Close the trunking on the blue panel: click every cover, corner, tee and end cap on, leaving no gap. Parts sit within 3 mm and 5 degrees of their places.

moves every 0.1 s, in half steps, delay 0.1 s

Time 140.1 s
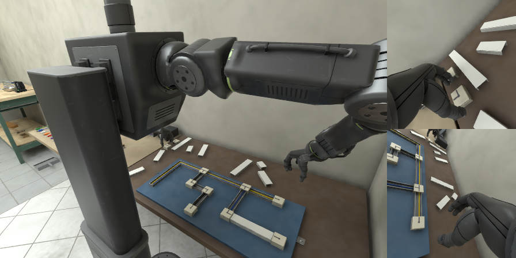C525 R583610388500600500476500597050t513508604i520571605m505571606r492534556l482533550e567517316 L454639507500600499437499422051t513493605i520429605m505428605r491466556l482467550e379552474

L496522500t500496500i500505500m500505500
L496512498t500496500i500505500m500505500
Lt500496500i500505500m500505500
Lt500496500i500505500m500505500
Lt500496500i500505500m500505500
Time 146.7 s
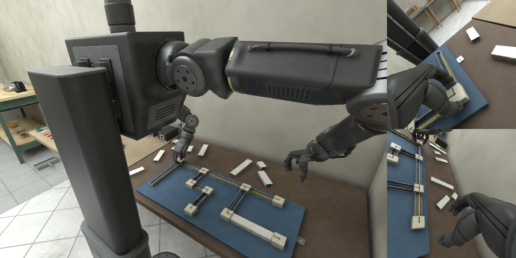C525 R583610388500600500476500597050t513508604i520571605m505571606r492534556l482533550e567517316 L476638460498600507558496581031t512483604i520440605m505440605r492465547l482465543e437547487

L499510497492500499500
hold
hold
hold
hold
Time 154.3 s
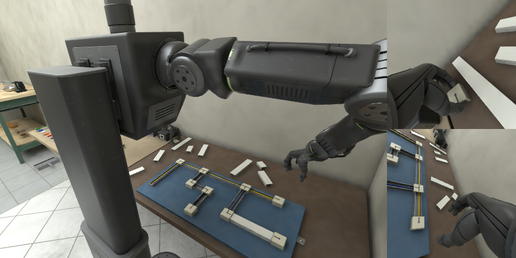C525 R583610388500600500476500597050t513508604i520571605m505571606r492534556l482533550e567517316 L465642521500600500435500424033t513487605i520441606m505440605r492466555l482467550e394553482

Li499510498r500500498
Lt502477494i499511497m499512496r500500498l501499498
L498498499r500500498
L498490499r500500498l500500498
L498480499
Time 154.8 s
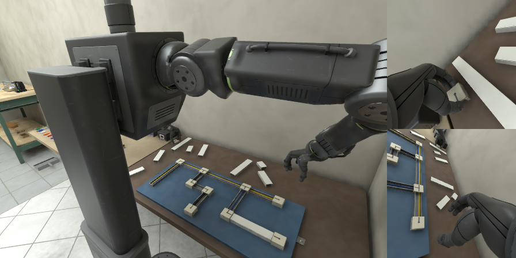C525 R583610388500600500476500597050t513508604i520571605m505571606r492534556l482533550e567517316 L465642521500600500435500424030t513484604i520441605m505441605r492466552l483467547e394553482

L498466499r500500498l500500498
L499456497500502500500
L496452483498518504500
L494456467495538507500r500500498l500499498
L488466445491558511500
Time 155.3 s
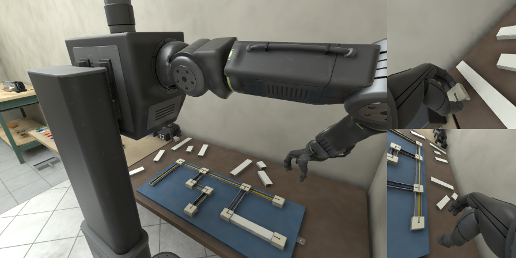C525 R583610388500600500476500597050t513508604i520571605m505571606r492534556l482533550e567517316 L465635520499600499431499427030t513484604i520441605m505441605r492466550l482467545e390547484

L487476427487570516500
L484486413488576519500r499499499l500499499e508440527
L485490407490578518500
L484494404493580517500
L482496404496580514500
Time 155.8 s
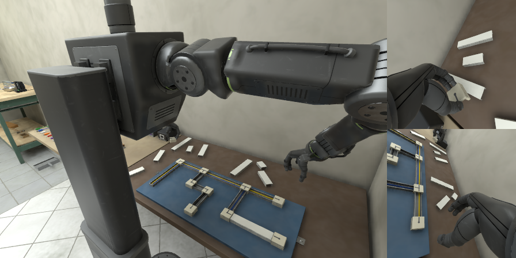C525 R583610388500600500476500597050t513508604i520571605m505571606r492534556l482533550e567517316 L462631504486599496406486471030t513484604i520441605m505441605r491465547l482465543e390535488

L482498404498580510500r500499499
L480500403500580506500
L481500401498582504500
L481500401498582499500
L480502403495582496500e506506500
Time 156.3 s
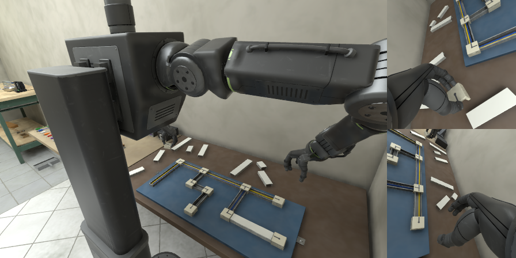C525 R583610388500600500476500597050t513508604i520571605m505571606r492534556l482533550e567517316 L458630484481598506406479528030t513484604i520441605m505441605r491464547l482465543e392532490

L477502404494580493500e503508499
L477502404493580491500
L478502406495580487500
L478504406493580486500
L478504406493580486500e509526495
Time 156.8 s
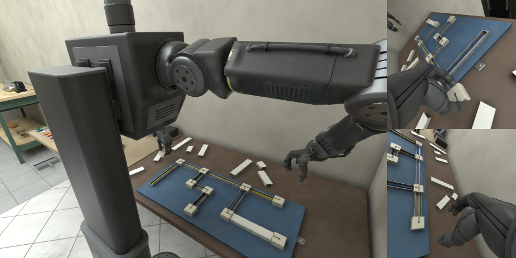C525 R583610388500600500476500597050t513508604i520571605m505571606r492534556l482533550e567517316 L455631466491599512432485572030t513484604i520441605m505441605r491464547l482465543e392533490

L478502406492580488500
L478502406494580489500
L478502408495580491500
L480502407496582494500
L480502407498582495500e552538500
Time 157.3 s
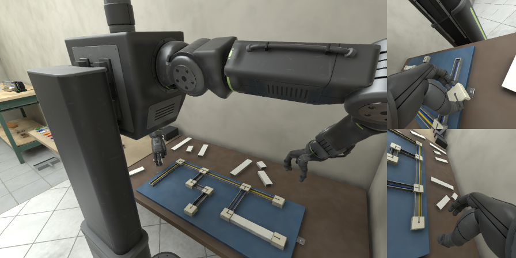C525 R583610388500600500476500597050t513508604i520571605m505571606r492534556l482533550e567517316 L451631445507599508489493599030t513484604i520441605m505441605r491464547l482465543e399540490

L480502407500580496500
L480504412503576497500
L480506418506570496500
L485510433506560496500
L488514450505546498500e554536484
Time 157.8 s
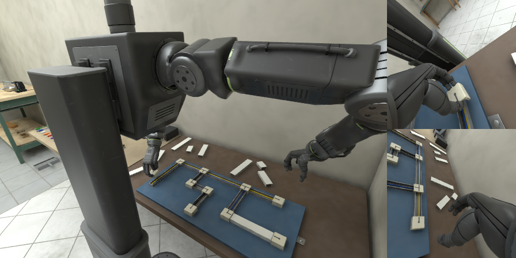C525 R583610388500600500476500597050t513508604i520571605m505571606r492534556l482533550e567517316 L448632427512599504540492591030t513484604i520441605m505441605r491464547l482465543e410547489

L493512471503528499500e531526487
hold
hold
hold
hold
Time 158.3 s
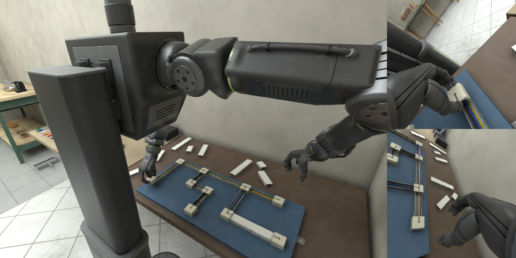C525 R583610388500600500476500597050t513508604i520571605m505571606r492534556l482533550e567517316 L447634421514599503559489580030t513484604i520441605m505441605r491464547l482465543e417552487

Lm500511497
L498502499
L497510501498500499500
L496514500
L497514501
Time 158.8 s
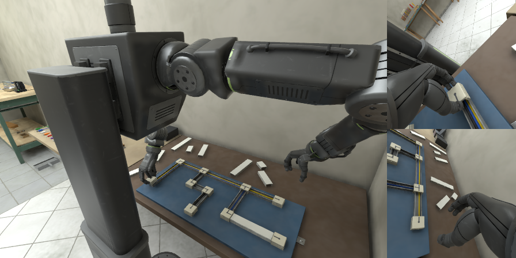C525 R583610388500600500476500597050t513508604i520571605m505571606r492534556l482533550e567517316 L447635421514599502558490581030t513484604i520441605m505441606r491464547l482465543e417552487

L500510500
L506506500499500502500
L510504502499500508500
L512504503496500520500
L508506501496500524500
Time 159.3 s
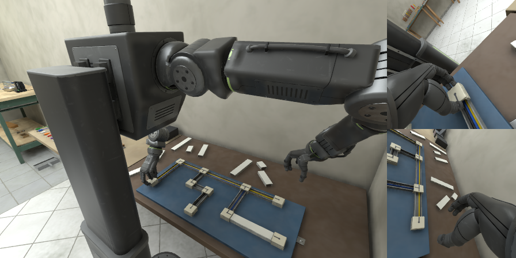C525 R583610388500600500476500597050t513508604i520571605m505571606r492534556l482533550e567517316 L448637421512599501559492581030t513484604i520441605m505441606r491464547l482465543e419553486

L502510501496500520500
L498512499499500513500
hold
hold
hold
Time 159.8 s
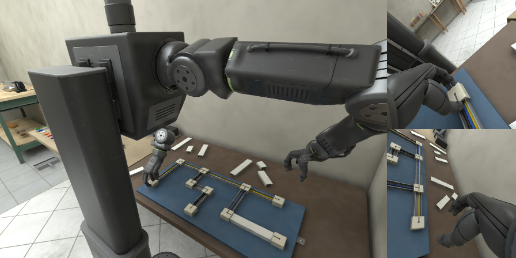C525 R583610388500600500476500597050t513508604i520571605m505571606r492534556l482533550e567517316 L448639421500600500559501581030t513484604i520440605m505440606r491464547l482465543e424555485

hold
hold
L498502499t501488498i499506499m500506498
Lt499500500i500501500m500501500
Lt500501500i500499500m500499500
L497502501t500501500i500498500m500498500
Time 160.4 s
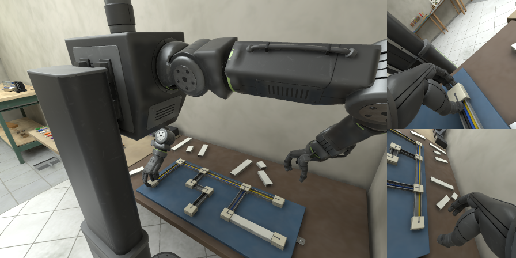C525 R583610388500600500476500597050t513508604i520571605m505571606r492534556l482533550e567517316 L448639421500600500559500581034t512486605i520439605m505439606r491464547l482465543e424555485

L497500501t500501500i500497500m500497500
L497492501t500502500i500497500m500497500
L496470498t500507500i500492500m500491500r500501503l500501503
L499454502501500498500t500505500i500494500m500493499
L514462523507500494500r500502506l500502505
L527484544511500489500i500498500r500500504l500501503
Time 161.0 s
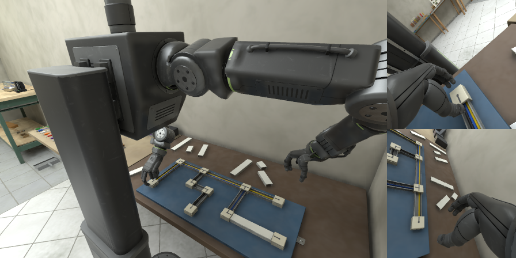C525 R583610388500600500476500597050t513508604i520571605m505571606r492534556l482533550e567517316 L448635421500600500559500581046t512491605i520432605m505432606r492465549l482466545e424553486

L526506541510500491500r500500502l500500503
L514520523r500500502l501500501
L502526505l501500501
L498528499l500500501
L496526498r500500502l500500501
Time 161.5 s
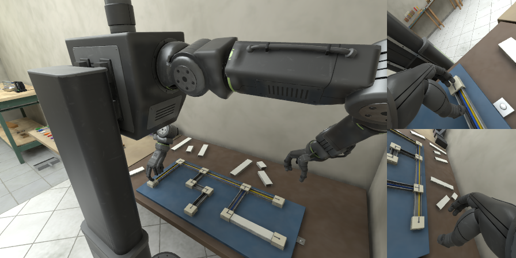C525 R583610388500600500476500597050t513508604i520571605m505571606r492534556l482533550e567517316 L452636427505600505559493580049t512492604i520430605m506430605r492466554l482467548e424552487

L497526501l500500501
L499526502503500499500i499499501
Lm500498501
Li499497502m500497502
hold
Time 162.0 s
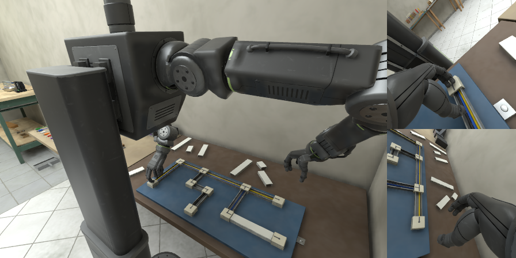C525 R583610388500600500476500597050t513508604i520571605m505571606r492534556l482533550e567517316 L452637427502600504559496580046t512492604i521433604m506432604r492466555l482467550e424552486

Li499496502m499496502
L498520504i498495501m499495502
L498502504i498494501m499494502
L496482505505496493500i499493501m500494502
L479476515502476494500i499494501m500494502e449474518
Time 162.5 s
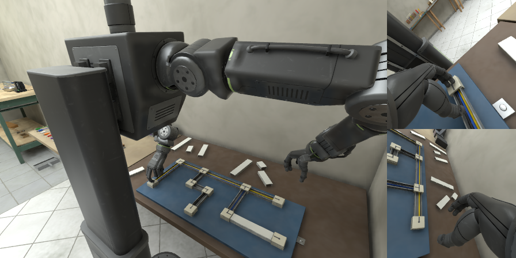C525 R583610388500600500476500597050t513508604i520571605m505571606r492534556l482533550e567517316 L452637428503600504559495581050t512492604i519428606m505429606r492466555l482467550e424552487

L456474527500452496500i500499500m501497501e403462520
L437484541497430497500i501503500m500502499e365456513
L428492548494422498500m500503499
L425498549494418500500m500503499
L425500549494418500500
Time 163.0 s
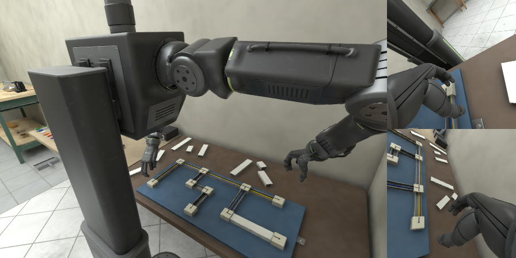C525 R583610388500600500476500597050t513508604i520571605m505571606r492534556l482533550e567517316 L442633434503600504523496597050t512492604i520429606m505428606r492466555l482467550e404545489

L427502550496418500500
L427504550496420500500
L432508548496422500500
L437516543496428500500
L453524535497440501500
